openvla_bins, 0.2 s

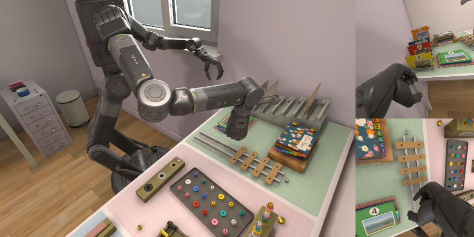R 228 46 822, -5 14 99, -4 99 -15, 18, tips 15 24 124, 15 70 125, 6 43 74, -10 40 66, -21 39 59. L 206 -233 1157, 12 96 26, -92 1 39, 31, tips 15 -24 124, 21 -70 125, 4 -69 125, -12 -70 122, -28 -72 109. Base. Camera 644, -7 -79 -60

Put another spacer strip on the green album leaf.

130 131 120 98 111 102 47 128 128 128 128 128 128 128 128 128 128 128 128 128 128 128 128 128 128 128 128 128 82 128 128 128 128 128 128 128 128 128 128 128 128 128 128 128 128 128 128
